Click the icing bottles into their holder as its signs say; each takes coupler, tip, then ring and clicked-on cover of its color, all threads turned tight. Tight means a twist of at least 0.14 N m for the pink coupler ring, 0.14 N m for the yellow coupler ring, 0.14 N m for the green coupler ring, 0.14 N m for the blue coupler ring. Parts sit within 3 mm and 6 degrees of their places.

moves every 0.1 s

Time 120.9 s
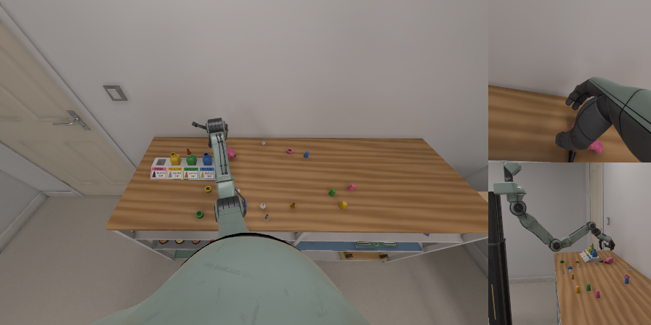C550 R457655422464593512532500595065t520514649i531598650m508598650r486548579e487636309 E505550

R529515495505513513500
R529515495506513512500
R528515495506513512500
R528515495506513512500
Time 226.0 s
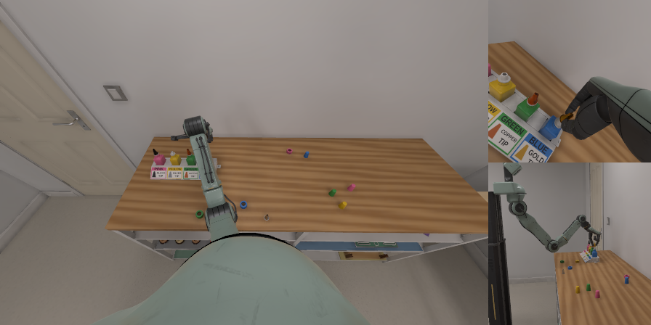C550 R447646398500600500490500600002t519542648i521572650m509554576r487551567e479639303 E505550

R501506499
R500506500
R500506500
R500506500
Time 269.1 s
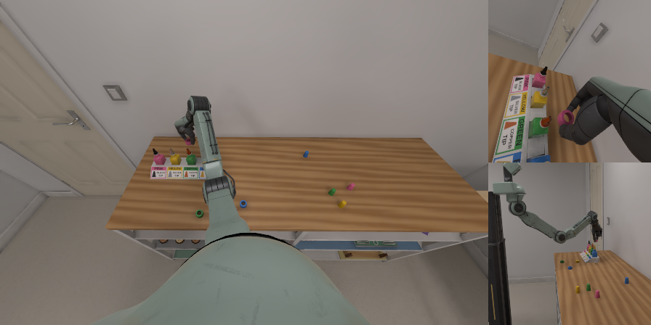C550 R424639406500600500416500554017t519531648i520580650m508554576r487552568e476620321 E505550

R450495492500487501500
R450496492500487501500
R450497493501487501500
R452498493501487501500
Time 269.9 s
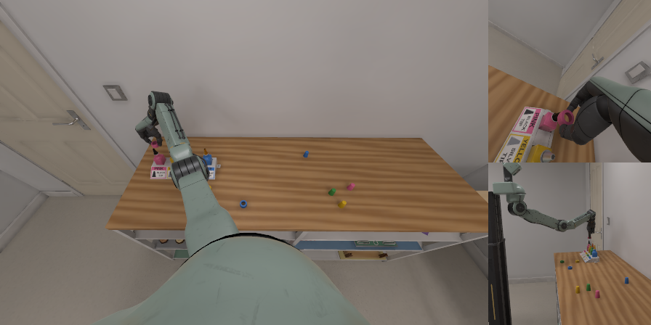C550 R384638399501600500402501520017t519531648i520580650m508554576r487552568e456599325 E505550

R487506499500497501500
R493505500500498501500
hold
R500500500
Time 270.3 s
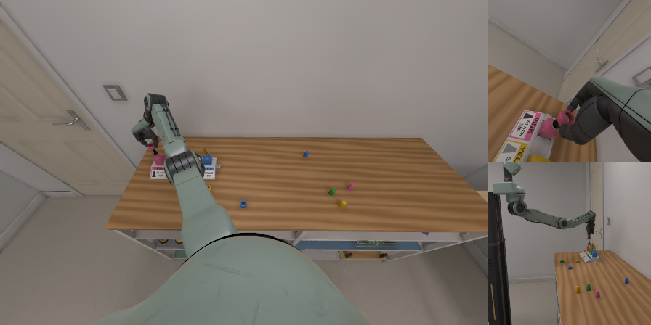C550 R380640398500600500401500516017t519531648i520580650m508554576r487552568e453595325 E505550

hold
hold
hold
R500502501
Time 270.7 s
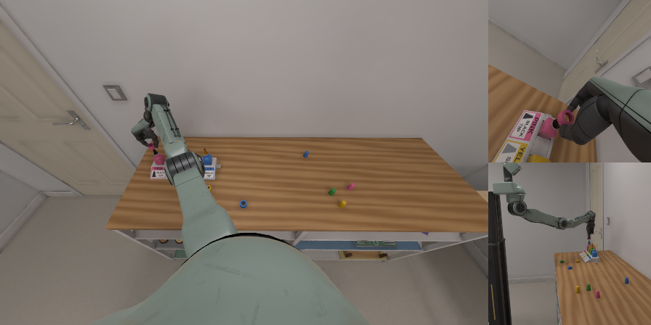C550 R380640398500600500401500516017t519531648i520580650m508554576r487552568e454596325 E505550

R499504501
R499506501
R500508500
R500510500
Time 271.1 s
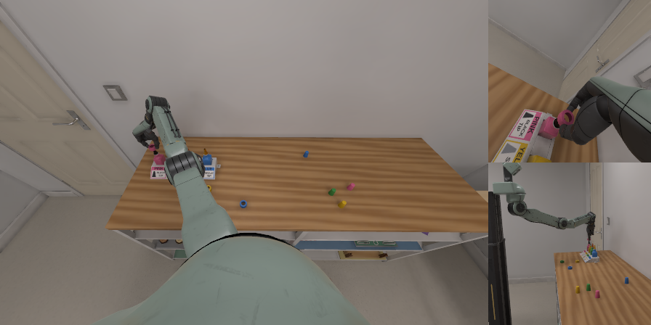C550 R379644399500600500401500516017t519531648i520580650m508554576r487552568e454596325 E505550

R500512500
R500512500
R500512500
R500511500
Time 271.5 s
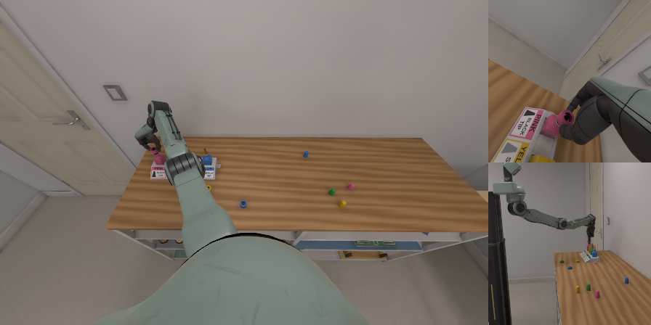C550 R379649399500600500401500516017t519531648i520580650m508554576r487552568e454597325 E505550

R501510499
R500508500
R500506500
R500505500
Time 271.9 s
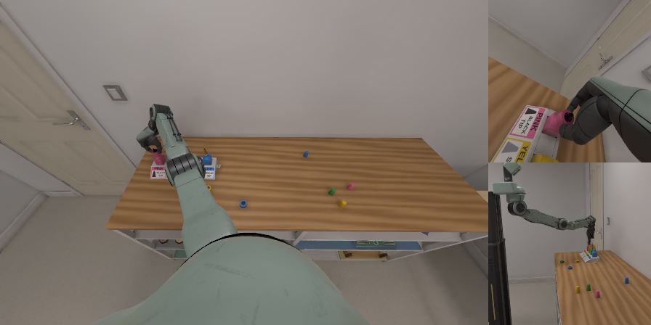C550 R379652399500600500401500516017t519531648i520580650m508554576r487552568e454597325 E505550

R500505500
R500504500
R500504500
R501502500500502500500
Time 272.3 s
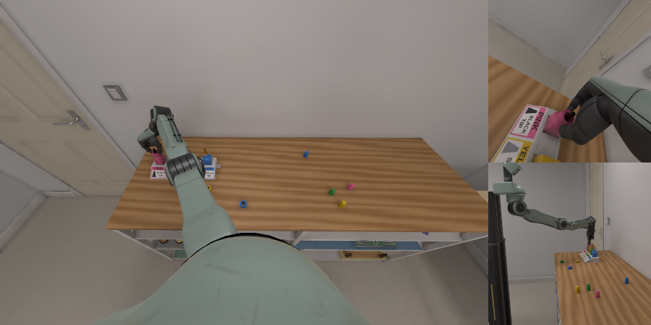C550 R379654399500600500401500516017t520531648i520580650m508554576r487552568e454597325 E505550

R501502500500505500500
R501502500500510500500
R501502500500516500500
R501502500500521500500
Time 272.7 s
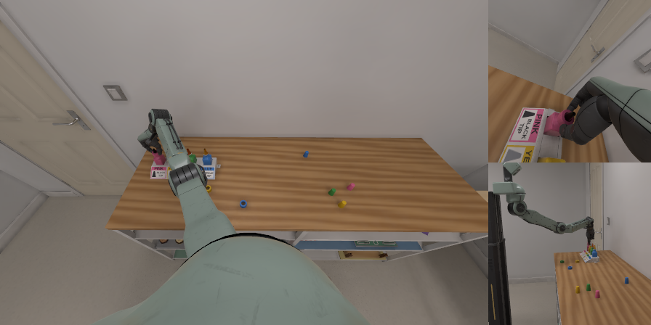C550 R379654399499600500406500535017t519531648i520580650m508554576r487552568e454605321 E505550

R501502500500526500500
R501502500500530500500
R501502499500532500500
R501502499500533499500
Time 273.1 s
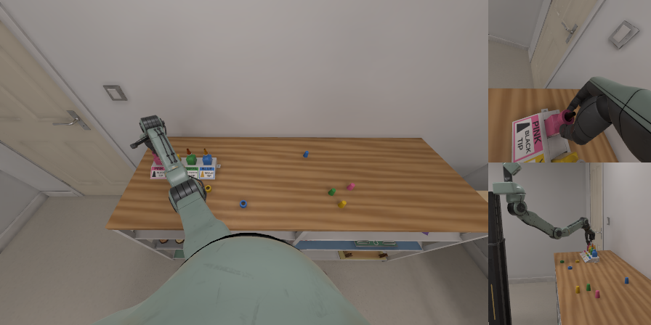C550 R380654399499600500431499572016t519531648i520580650m508554576r487552568e453616313 E505550

R501502499500533499500
R501502499500533499500
R501501499500533499500
R501501499500533499500
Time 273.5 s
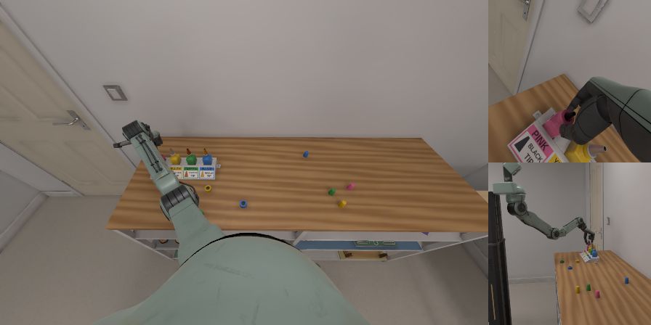C550 R380654398499600500474500597017t519531648i520580650m508554576r487552568e448618307 E505550

R500501499500533499500
R500500499500531499500
R501499499500528499500
R500499499500523499500
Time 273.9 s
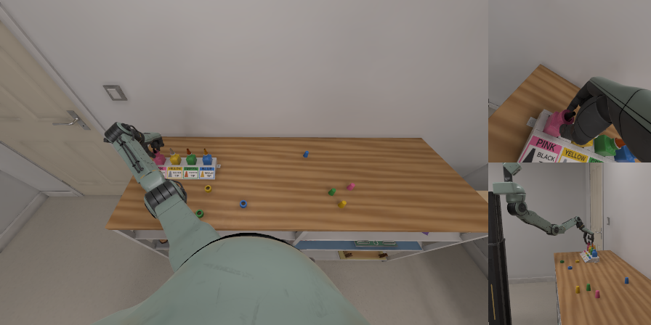C550 R380654398499600500518500598017t519531648i520580650m508554576r487552568e440610306 E505550

R500498499501518499500
R501497499501512500500
R501497499500507500500
hold
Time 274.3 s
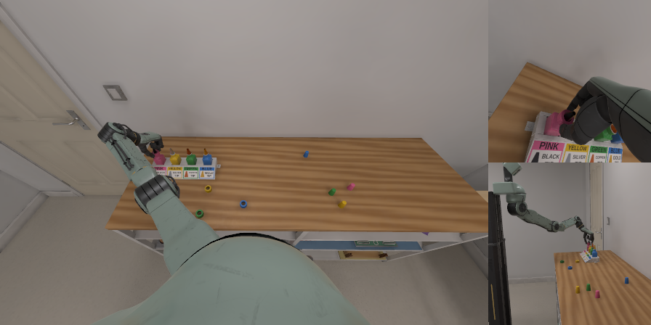C550 R380654398500600500534500594017t520531648i520580650m508554576r487552568e436604307 E505550

R500497500500501500500
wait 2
Ri501492498m500500501r500500501
Rt500499500i500501500m500500502r500499502
Rt500495500i501505500m500500503r500499503
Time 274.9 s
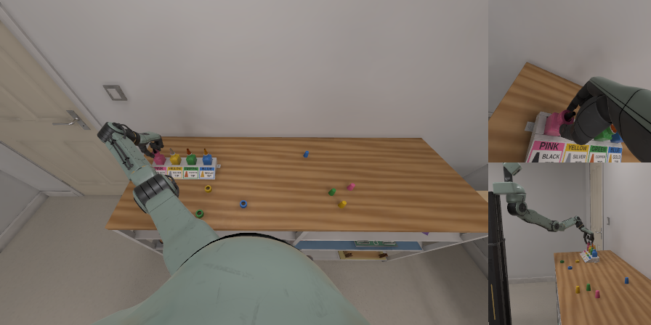C550 R380654398500600500534500594017t519531648i520581650m508554577r487551569e436603307 E505550

Rt495496500i505504500m500500503
Rt487501500i512499500m500500503r500500502
Rt482507500i517493500r500500502
Rt483510500i515490500m500500502r500500502
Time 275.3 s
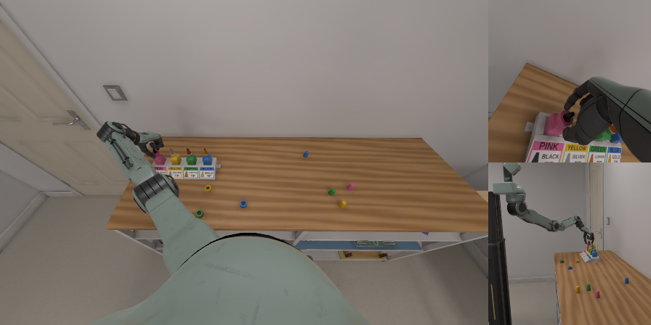C550 R380653398499600500534500594019t506530649i534581650m508554581r487551572e435603308 E505550

Rt492510500i507491500
Rt502510500i499491499m500500502r500500501
Rt508511499i494490497r500500501
Rt510507500i494491498
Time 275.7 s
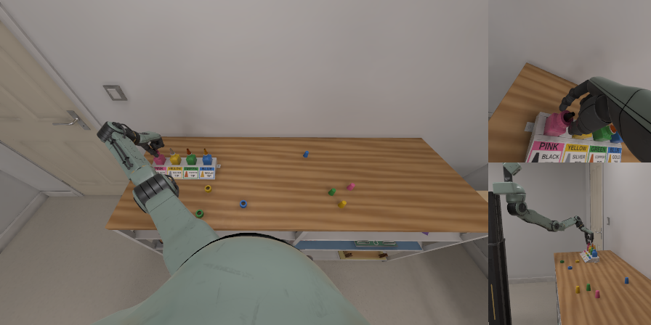C550 R380653398499600500534500594003t501541649i540573650m508554583r487551573e435603308 E505550

Rt508504500i494492498
Rt509504500i494493498m500500501r500500501
Rt511503499i493494497
Rt512503499i492494497
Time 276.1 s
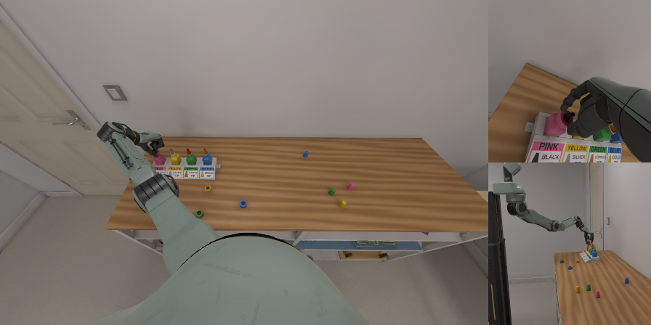C550 R380653398499600500534500594007t504538649i536575651m508554584r487551574e435603308 E505550

Rt513504498i491493497
Rt513506498i491493497
Rt512508498i492492497
Rt511509497i494491497
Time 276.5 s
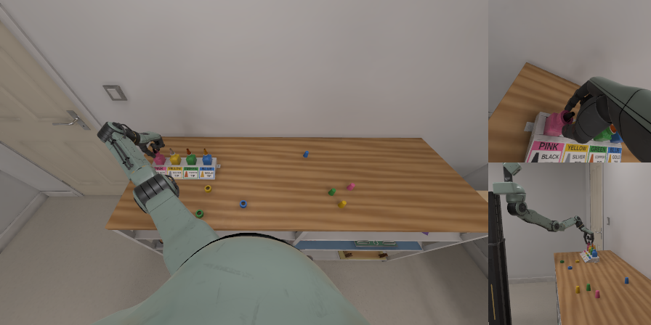C550 R380653398500600500534500594015t515532649i525580650m508554584r487551575e435603307 E505550

Rt505499500i496500500
Rt502497500i498503500
Rt501496500i499505500
R500500500t498497500i502503500
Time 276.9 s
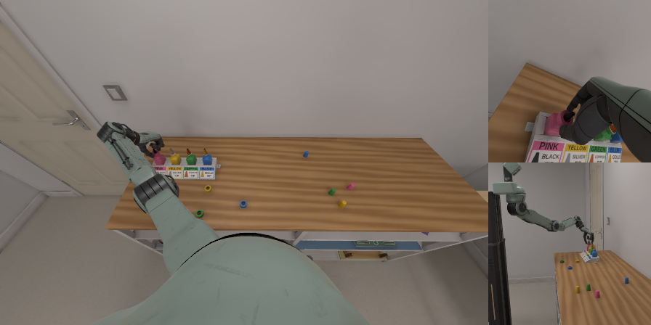C550 R380653398499600501534500594021t519529649i521583650m508554584r487551575e435603307 E505550

Rt490500500i509500500
Rt483505500i516495500
Rt482509500i517491500
Rt489510499i511490499
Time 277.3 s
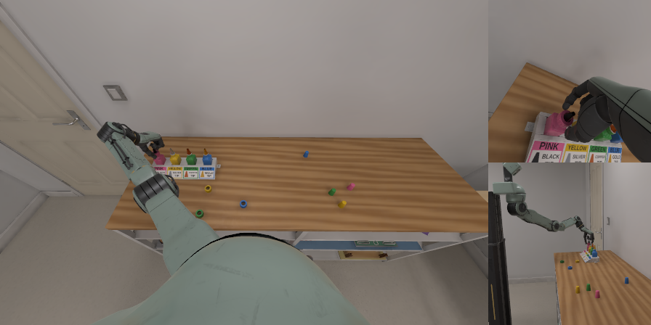C550 R380653398499600500534500594016t502532649i537580651m508554584r487551575e435603308 E505550

Rt499510499i502491499
Rt506511499i495490498
Rt509510500i493489498
Rt508505500i494492498
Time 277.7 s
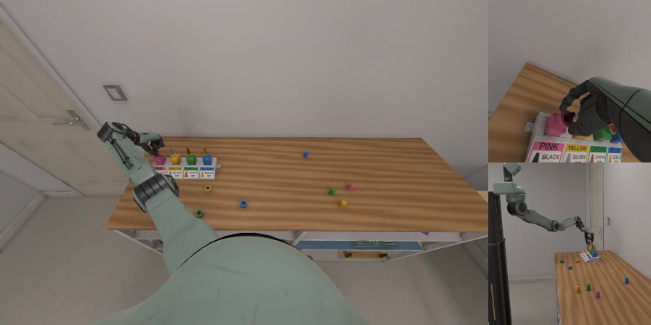C550 R380653398499600500534500594003t501541648i539572650m508554584r487551575e435602307 E505550

Rt509504500i494493498
Rt510503499i493494497
Rt511503499i492494497
Rt512504499i491494497
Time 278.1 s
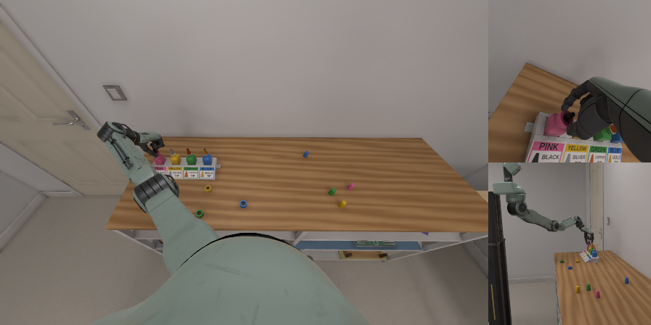C550 R380653398499600500534500594009t505537648i535576650m508554584r487551575e435603307 E505550

Rt513505498i491493497
Rt513507498i492492497
Rt512508497i494491497
Ri496490498
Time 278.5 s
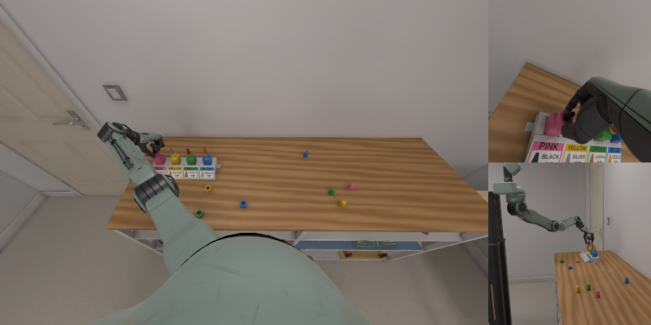C550 R380653398500600500534500594016t516532649i523580650m508554584r487551575e435603307 E505550

Rt503499500i497501500
Rt501496500i499505500
Rt500496500i501505500
R500500500t494498500i507502500
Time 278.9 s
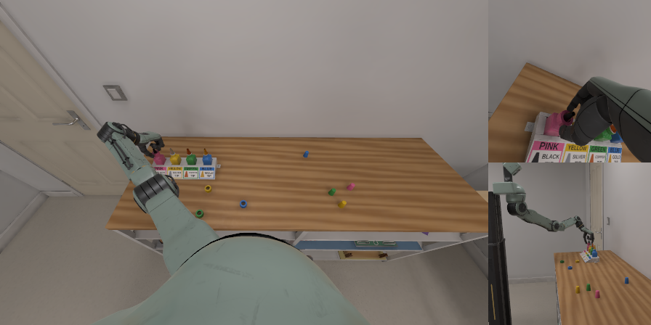C550 R380653398499600501534500594022t519528648i521584650m508554584r487551575e435603308 E505550

Rt486503500i514497500
Rt481508500i517492500
Rt485510500i514490500
Rt494510500i505491499
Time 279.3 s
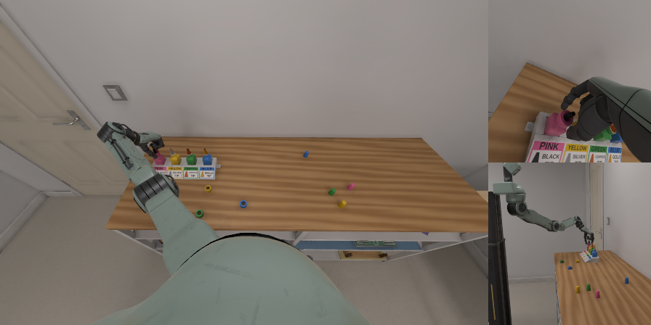C550 R380653398499600500534500594013t499534649i540577651m508554584r487551575e435603308 E505550

Rt504510499i497490498
Rt508511499i493489497
Rt509506500i494492498
Rt509504500i494493498
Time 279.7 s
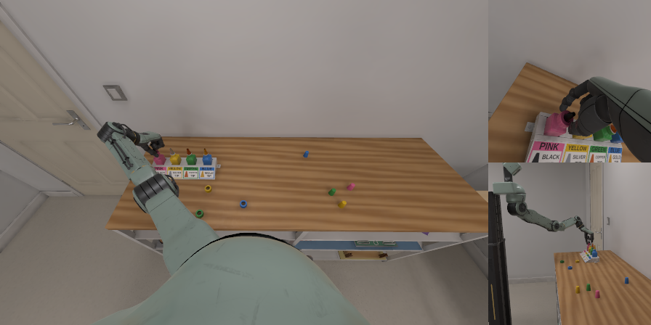C550 R380653398499600500534500594003t501541648i539573650m508554584r487551575e435602307 E505550

Rt510503500i494493498
Rt511503499i493494497
Rt512504499i492494497
Rt513505498i491494497
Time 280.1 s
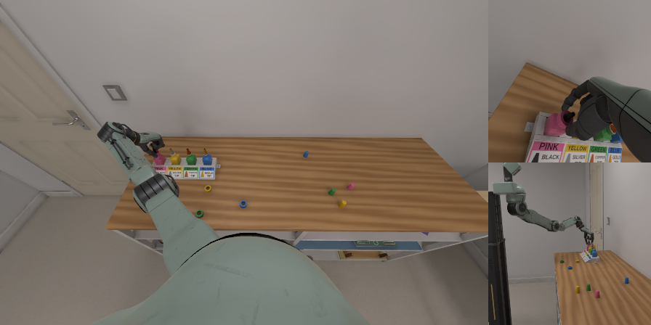C550 R380653398499600500534500594010t507536649i534577650m508554584r487551575e435603307 E505550

Rt513506498i491493497
Rt512508498i492492498
Rt510509498i494491498
Rt504499500i496501500
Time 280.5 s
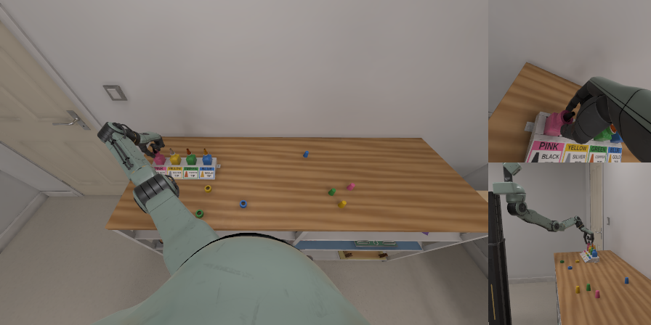C550 R380653398500600500534500594016t518532649i522580650m508554584r487551575e435603307 E505550

Rt502497500i499503500
Rt501496499i500504499
R500500500t497497499i504503499
Rt489500500i511500500
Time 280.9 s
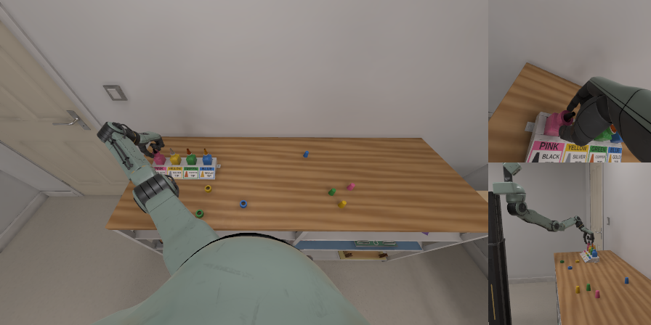C550 R380653398499600500534500594022t519528648i522584650m508554584r487551575e435603308 E505550

Rt482506500i516494500
Rt482510500i516490500
Rt490510500i508491500
Rt500510500i500491500
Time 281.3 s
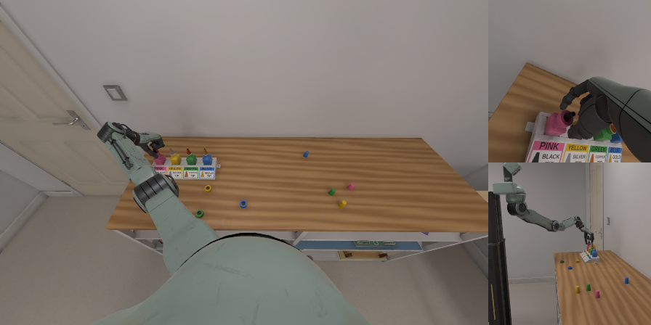C550 R380653398499600500534500594010t498536649i541575650m508554584r487551575e435603308 E505550

Rt507511499i494490498
Rt509510499i494489497
Rt509505500i495492498
Rt509504500i494493498
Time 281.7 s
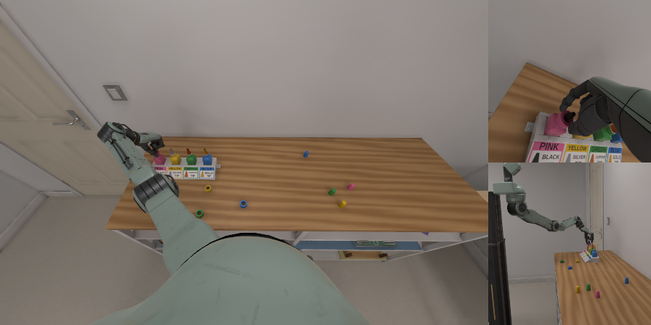C550 R380653398499600500534500594003t501541648i539573650m508554584r487551575e435602308 E505550

Rt510503500i492494498
Rt512503499i492494497
Rt513504499i491494497
Rt513505498i491493497
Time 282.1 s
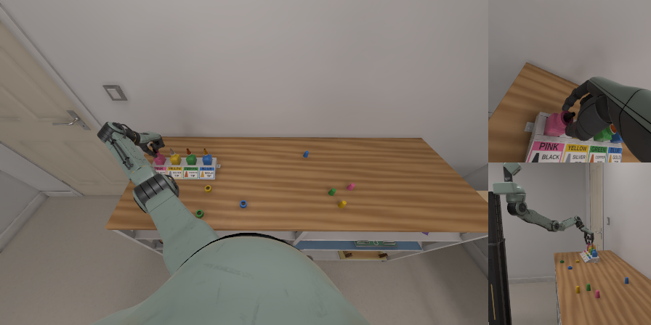C550 R380653398499600500534500594011t508535649i532578651m508554584r487551575e435603307 E505550

Rt513507498i492492497
Rt511509497i493491497
Rt509510497
Rt503498500i498502500
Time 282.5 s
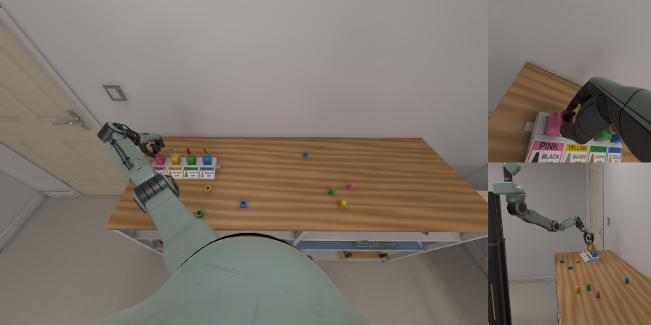C550 R380654398500600500534500594016t518531649i521580650m508554584r487551575e435603307 E505550

Rt501495500i500505500
Rt499496500i502504500
R500500500t492499500i508501500
Rt484504500i514496500
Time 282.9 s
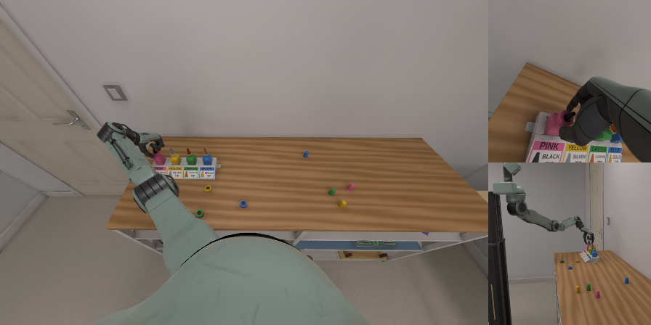C550 R380653398499600500534500594023t516527649i524584650m508554584r487551575e435603308 E505550

Rt481509500i517492500
Rt487510500i512491500
Rt497510499i504491499
Rt505511499i496490498
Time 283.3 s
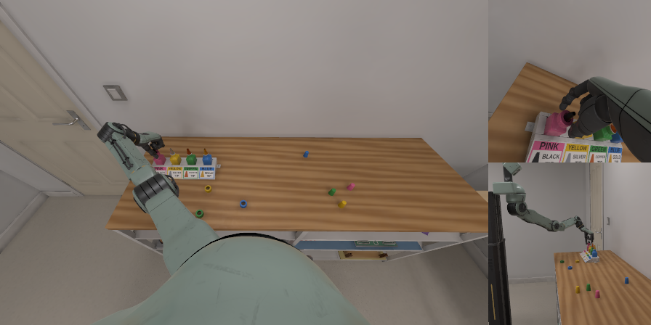C550 R380653398499600500534500594007t498538649i541574650m508554584r487551575e435603308 E505550

Rt509511499i494489498
Rt509505500i494492498
Rt509504500i494493498
Rt510503500i493494498
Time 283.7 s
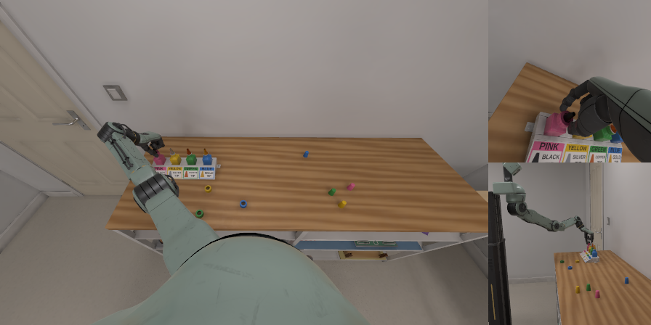C550 R380653398499600500534500594004t502540648i538574651m508554584r487551575e435602308 E505550

Rt511504499i493494497
Rt512504499i492494497
Rt513505498i491493497
Rt513506498i491492497
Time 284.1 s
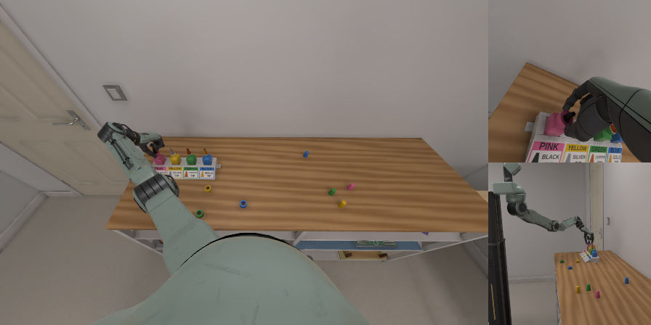C550 R380653398499600500534500594012t508535649i532578651m508554584r487551575e435603307 E505550

Rt512508497i493491497
Rt510510497i495491497
Rt504499500i497501500
Rt502496500i499504500
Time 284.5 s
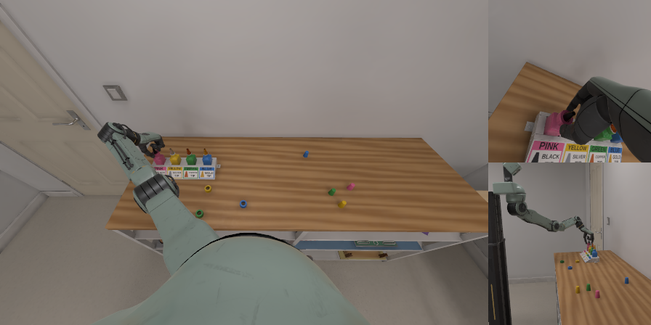C550 R380654398500600500534500594017t519531648i521581650m508554584r487551575e435603307 E505550

Rt500496500i500505500
R500500500t495498500i505503500
Rt487502500i512498500
Rt482507500i517493500
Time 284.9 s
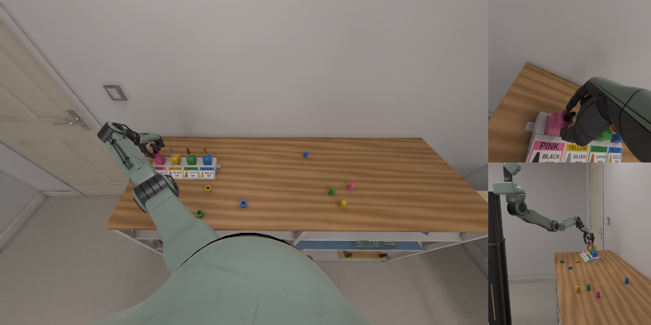C550 R380654398499600500534500594022t513528649i527584650m508554584r487551575e435603308 E505550

R501500500t484510500i515490500
Rt492510499i507491499
Rt502510499i499490498
Rt508511499i494490498
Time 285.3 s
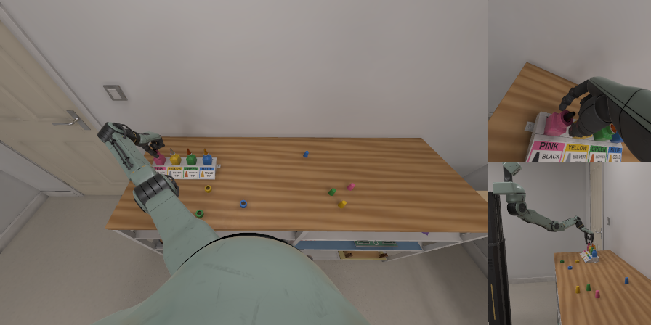C550 R380654398499600500534500594004t499540648i541573650m508554584r487551575e436603308 E505550

Rt510506500i494491498
Ri494493498
Rt509503500i493493498
Rt510503499i492494497
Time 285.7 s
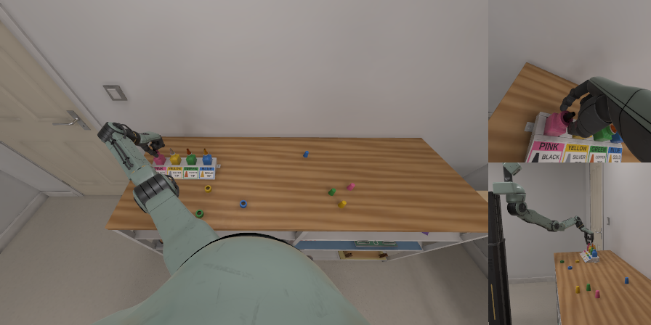C550 R380653398499600500534500594005t503540648i538574651m508554584r487551575e435603308 E505550

Rt512504499i492494497
Rt513505499i492494497
Rt513506498i492493497
Rt512507497i492492497
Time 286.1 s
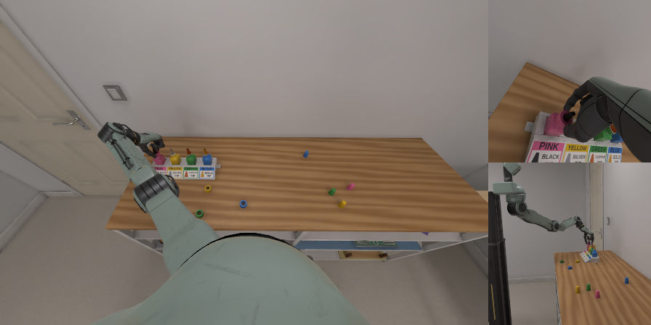C550 R380654398500600500534500594014t512533649i528579650m508554584r487551575e435603308 E505550

Rt511509497i494491497
Rt505499500i495500500
Rt503497500i498503500
Rt501496500i499505500
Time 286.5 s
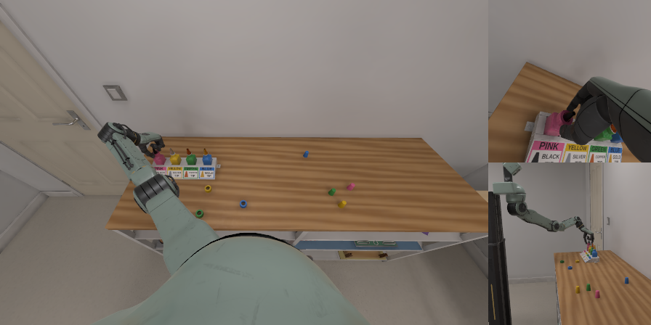C550 R380654398499600500534500594019t519530648i521582650m508554584r487551575e435603307 E505550

R500500500t498497500i502503500
Rt490500500i509500500
Rt483505500i516495500
Rt482510500i517491500
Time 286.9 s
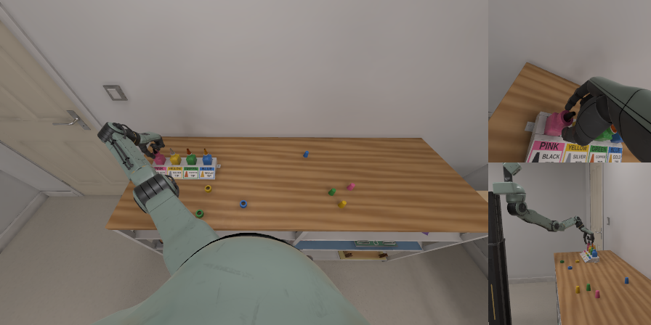C550 R380654398499600500534500594020t509529649i531583650m508554584r487551575e435603307 E505550

Rt489510500i511491500
Rt499510500i502491499
Rt506510499i495490498
Rt509510499i493489497
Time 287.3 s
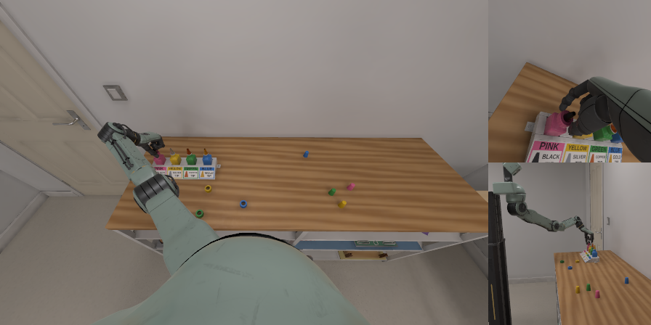C550 R380654398499600500534500594003t500541649i540573650m508554584r487551575e436603307 E505550

Rt508505500i494492498
Rt509504500i494493498
Rt510503500i493494498
Rt511503499i492494497
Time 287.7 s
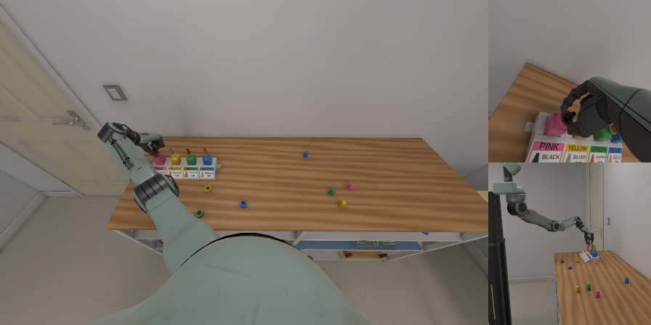C550 R380654398499600500534500594006t503539649i536575651m508554584r487551575e436603307 E505550

Rt512504499i492494497
R500500499t513505498i492493497
Rt513507497i492492497
Rt512508497i493491497
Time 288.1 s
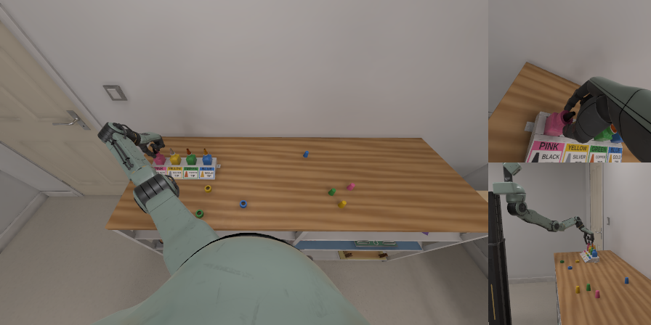C550 R380654398500600500534500594015t513533649i526580650m508554584r487551575e436603307 E505550

Ri495490498
Rt503499500i497501500
Rt501496500i499505500
Rt500496500i501504500
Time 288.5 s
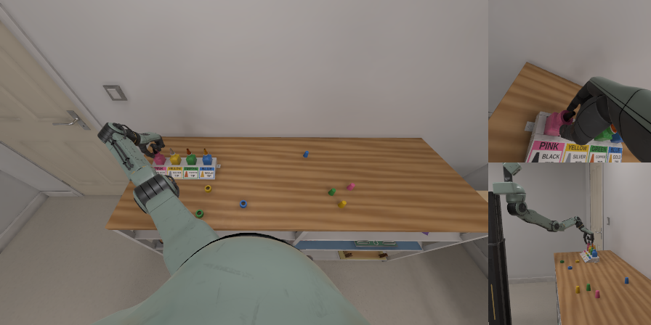C550 R380654398499600501534500594019t519530648i520582650m508554584r487551575e436603307 E505550

R500500500t494498500i507502500
Rt486502500i514497500
Rt482508500i518492500
Rt485510500i514491500
